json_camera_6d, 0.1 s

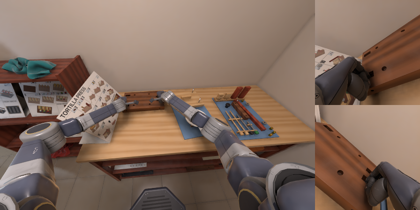R 14 -34 869, -7 50 86, -25 -85 47, 0, tips 21 44 81, 17 47 124, 6 44 75, -10 40 66, -22 38 59. L -245 12 823, -6 51 86, 25 84 -48, 0, tips 21 -44 80, 17 -47 124, 6 -44 74, -10 -40 66, -22 -39 60. Base. Camera 638, 0 -69 -72
{"right": {"position": [0.014, -0.034, 0.869], "rotation": [-0.967, 0.180, -0.178, -0.245, -0.846, 0.473], "gripper": 0.000, "thumb": [0.021, 0.044, 0.081], "index": [0.017, 0.047, 0.124], "middle": [0.006, 0.044, 0.075], "ring": [-0.010, 0.040, 0.066], "little": [-0.022, 0.038, 0.059]}, "left": {"position": [-0.245, 0.012, 0.823], "rotation": [0.968, -0.183, 0.173, 0.245, 0.843, -0.479], "gripper": 0.000, "thumb": [0.021, -0.044, 0.080], "index": [0.017, -0.047, 0.124], "middle": [0.006, -0.044, 0.074], "ring": [-0.010, -0.040, 0.066], "little": [-0.022, -0.039, 0.060]}, "base": [0.000, 0.000, 0.000]}

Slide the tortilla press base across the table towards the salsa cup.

{"right": {"position": [0.018, -0.020, 0.857], "rotation": [-0.967, 0.182, -0.178, -0.246, -0.844, 0.477], "gripper": 0.000, "thumb": [0.021, 0.044, 0.080], "index": [0.020, 0.035, 0.119], "middle": [0.006, 0.044, 0.074], "ring": [-0.010, 0.040, 0.067], "little": [-0.022, 0.038, 0.059]}, "left": {"position": [-0.241, 0.025, 0.810], "rotation": [0.968, -0.182, 0.173, 0.245, 0.841, -0.482], "gripper": 0.000, "thumb": [0.021, -0.044, 0.081], "index": [0.019, -0.038, 0.121], "middle": [0.006, -0.044, 0.074], "ring": [-0.010, -0.040, 0.067], "little": [-0.022, -0.038, 0.060]}, "base": [0.000, 0.000, 0.000]}
